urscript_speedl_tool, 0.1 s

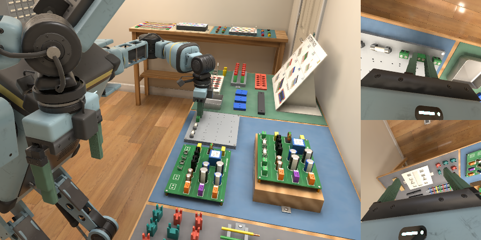R -166 305 385, 0 100 0, 33 0 94, 110. L 91 543 1075, 0 100 1, 23 0 97, 19. Base. Camera 1423, 1 47 88, 100 -2 0

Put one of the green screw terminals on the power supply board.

speedl(in_tool([0.000, 0.000, 0.000, 0.00, 0.00, 0.00]), a=5) # right
rq_move(0) # right
speedl(in_tool([0.001, 0.000, -0.010, 0.00, 0.00, 0.00]), a=5) # left
rq_move(222) # left
set_base([0.000, 0.000, 0.00])
